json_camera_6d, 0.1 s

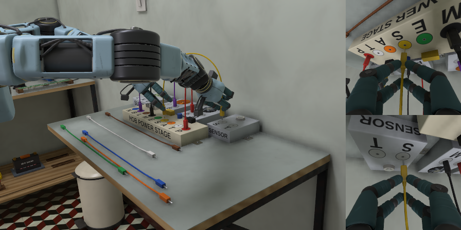R 160 -39 1053, 53 35 77, -78 -17 61, 4, tips 19 -8 129, 19 12 131, -19 4 130, -19 -5 130. L -25 -41 1112, 72 66 23, -10 -23 97, 4, tips 19 10 129, 19 -11 131, -19 -5 128, -19 4 128. Base. Camera 1199, -7 -95 -30
{"right": {"position": [0.160, -0.039, 1.053], "rotation": [-0.349, 0.919, -0.184, -0.776, -0.174, 0.606], "gripper": 0.004, "thumb": [0.019, -0.008, 0.129], "index": [0.019, 0.012, 0.131], "middle": [-0.019, 0.004, 0.130], "ring": [-0.019, -0.005, 0.130]}, "left": {"position": [-0.025, -0.041, 1.112], "rotation": [-0.691, 0.716, 0.103, -0.095, -0.231, 0.968], "gripper": 0.004, "thumb": [0.019, 0.010, 0.129], "index": [0.019, -0.011, 0.131], "middle": [-0.019, -0.005, 0.128], "ring": [-0.019, 0.004, 0.128]}, "base": [0.000, 0.000, 0.000]}

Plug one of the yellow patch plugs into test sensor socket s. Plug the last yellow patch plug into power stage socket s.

{"right": {"position": [0.160, -0.034, 1.055], "rotation": [-0.339, 0.924, -0.175, -0.776, -0.170, 0.607], "gripper": 0.000, "thumb": [0.019, 0.020, 0.111], "index": [0.019, -0.033, 0.091], "middle": [-0.019, -0.036, 0.092], "ring": [-0.019, 0.035, 0.092]}, "left": {"position": [-0.025, -0.034, 1.114], "rotation": [-0.696, 0.711, 0.097, -0.095, -0.226, 0.969], "gripper": 0.000, "thumb": [0.018, -0.019, 0.111], "index": [0.020, 0.033, 0.091], "middle": [-0.019, 0.032, 0.096], "ring": [-0.019, -0.032, 0.095]}, "base": [0.000, 0.000, 0.000]}
